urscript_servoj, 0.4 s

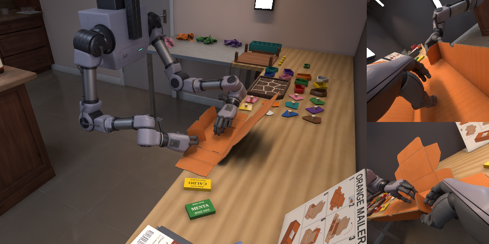R joints -9 8 115 61 -54 23, 461 -119 868, 8 92 -38, 100 -9 0, 27, tips 14 25 124, 22 65 124, 5 69 125, -12 42 58, -27 39 53. L joints 33 -10 72 48 -98 -77, 549 12 847, -1 -33 -94, 5 94 -33, 46, tips 14 -17 124, 23 -78 125, 5 -78 125, -11 -40 66, -27 -38 59. Torso joints 439. Base. Camera 900 -1032 1551, -40 76 -51, 89 46 0
servoj([-0.1512, 0.1461, 2.0065, 1.0696, -0.9355, 0.3986]) # right
rq_move(184) # right
set_thumb([0.014, 0.025, 0.124]) # right
set_index([0.022, 0.065, 0.124]) # right
set_middle([0.005, 0.069, 0.125]) # right
set_ring([-0.012, 0.042, 0.058]) # right
set_little([-0.027, 0.039, 0.053]) # right
servoj([0.5762, -0.1780, 1.2604, 0.8456, -1.7138, -1.3461]) # left
rq_move(133) # left
set_thumb([0.014, -0.017, 0.124]) # left
set_index([0.023, -0.078, 0.125]) # left
set_middle([0.005, -0.078, 0.125]) # left
set_ring([-0.011, -0.040, 0.066]) # left
set_little([-0.027, -0.038, 0.059]) # left
set_torso([0.439])
set_base([0.000, 0.000, 0.0000])

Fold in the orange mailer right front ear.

servoj([-0.0586, 0.3838, 1.8618, 1.3217, -0.8580, 0.3649]) # right
rq_move(126) # right
set_thumb([0.015, 0.015, 0.124]) # right
set_index([0.024, 0.079, 0.125]) # right
set_middle([0.005, 0.078, 0.125]) # right
set_ring([-0.012, 0.040, 0.065]) # right
set_little([-0.027, 0.038, 0.059]) # right
servoj([0.5685, -0.1755, 1.2535, 0.8553, -1.7073, -1.3522]) # left
rq_move(117) # left
set_thumb([0.016, -0.011, 0.125]) # left
set_ring([-0.011, -0.040, 0.065]) # left
set_little([-0.027, -0.038, 0.060]) # left
set_base([0.000, 0.000, 0.0001])
